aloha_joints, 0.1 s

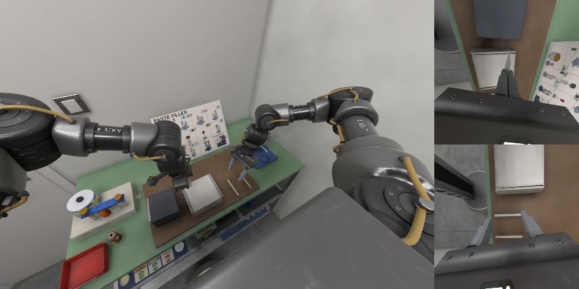R joints 87 60 -107 116 -56 8 -136, 415 -291 145, -7 42 -91, 98 19 1, 60. L joints 101 -10 -111 99 -66 -6 97, 458 -63 183, 21 -6 -98, 96 -19 22, 0. Torso joints 862. Base. Camera 122 -40 710, 62 -33 -71, -47 -88 0
[1.760, -0.173, -1.943, 1.734, -1.150, -0.099, 1.698, 0.00, 1.520, 1.048, -1.861, 2.030, -0.976, 0.142, -2.377, 0.55, 0.862, 0.000, 0.000, 0.000]

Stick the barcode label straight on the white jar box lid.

[1.726, -0.313, -1.965, 1.676, -1.188, -0.260, 1.892, 0.00, 1.521, 1.049, -1.860, 2.031, -0.976, 0.143, -2.376, 0.55, 0.862, 0.000, 0.000, 0.000]
